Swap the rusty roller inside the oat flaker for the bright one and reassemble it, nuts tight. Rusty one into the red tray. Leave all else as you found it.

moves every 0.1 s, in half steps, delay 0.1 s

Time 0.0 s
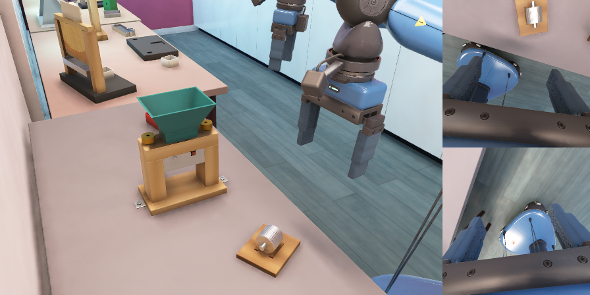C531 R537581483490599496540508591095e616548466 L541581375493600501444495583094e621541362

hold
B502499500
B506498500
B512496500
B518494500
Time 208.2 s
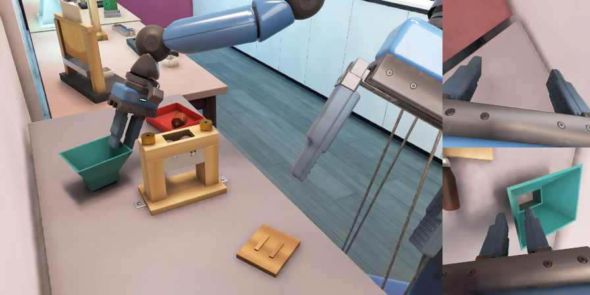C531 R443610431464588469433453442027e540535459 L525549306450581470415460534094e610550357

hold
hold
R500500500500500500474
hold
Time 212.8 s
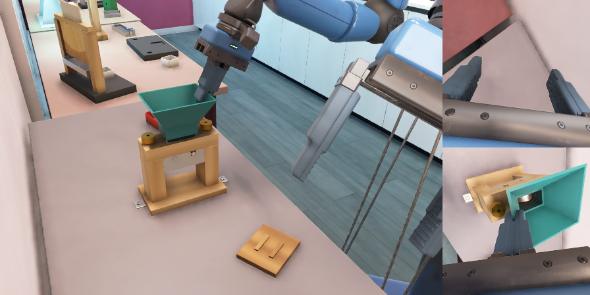C531 R490577421457588479421453461003e584550463 L525549307450581470415460534094e610550357

R500502500
R500504500
R500504500
R502504499
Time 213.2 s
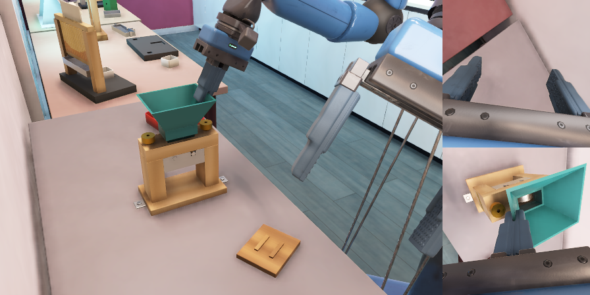C531 R490577420458588479421453461003e585550463 L525549307450581470415460534094e610550357

hold
hold
hold
R501504502
R500508500500500500524
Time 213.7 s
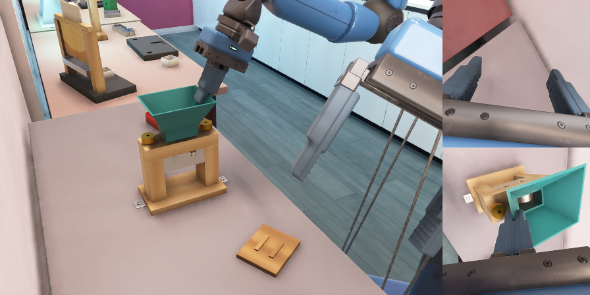C531 R490578420458588479421453461003e585550463 L525549307450581470415460534094e610550357

hold
R500502500
hold
hold
hold
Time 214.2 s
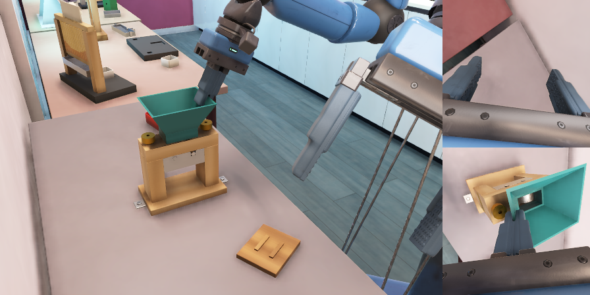C531 R490579420457588479421453461003e585550463 L525549307450581470415460534094e610550357

hold
hold
R500498500
hold
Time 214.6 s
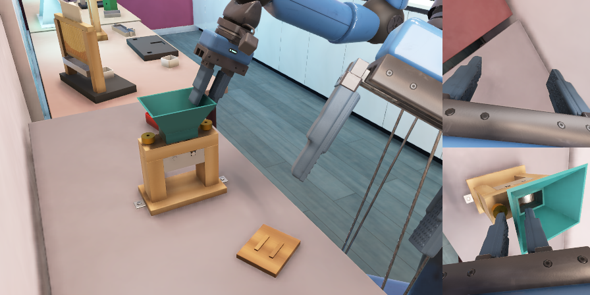C531 R490579420458588479421453461027e585550463 L525549307450581470415460534094e610550357

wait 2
R504492502
R508484505
R514472507
R521462510500500500534
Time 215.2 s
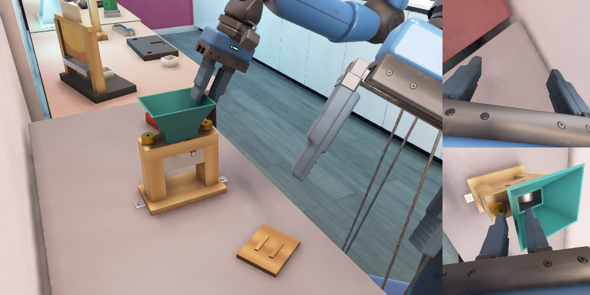C531 R491577421458588479421453461027e586550463 L525549307450581470415460534094e610550357

R531456516
R543458520
R556462524
R560468528
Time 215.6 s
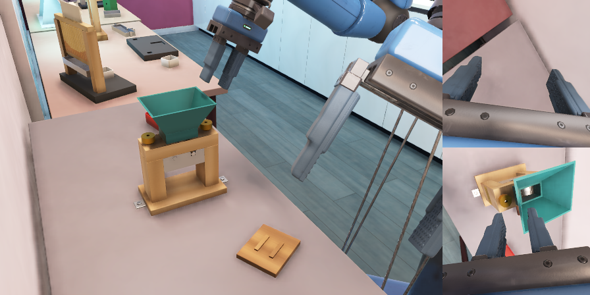C531 R499567425457588479421453461048e592550466 L525549306450581470415460534094e610550357

R550478523
R536488515
R517494508
hold
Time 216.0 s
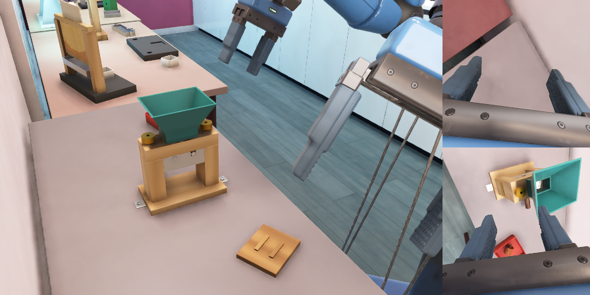C531 R509563429457588479421453461061e599549469 L525549307450581470415460534094e610550357

hold
R499500498
hold
hold
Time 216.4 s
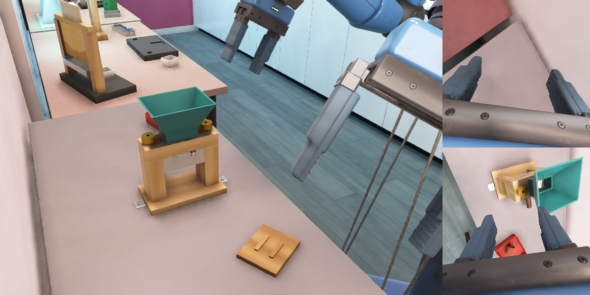C531 R509563429458588479421453461061e598549469 L525549306450581470415460534094e610550357

hold
hold
hold
hold
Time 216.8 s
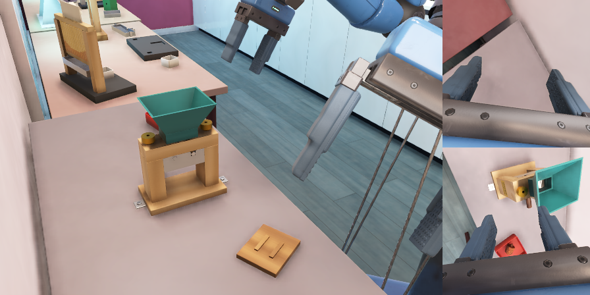C531 R509563429458588479421453461061e598549469 L525549307450581470415460534094e610550357

hold
hold
hold
hold
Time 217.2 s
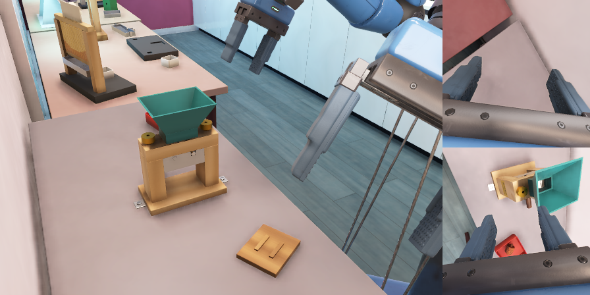C531 R509563429458588479421453461061e598549469 L525549307450581470415460534094e610550357

hold
hold
hold
hold
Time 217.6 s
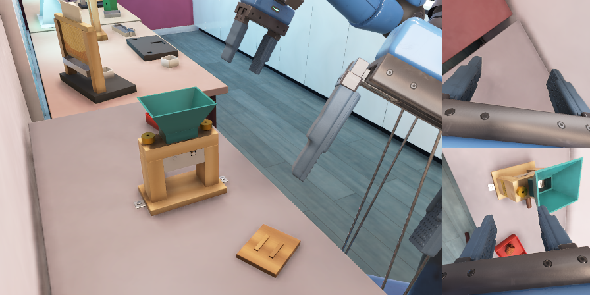C531 R509563429457588479421453461061e598549469 L525549307450581470415460534094e610550357

done
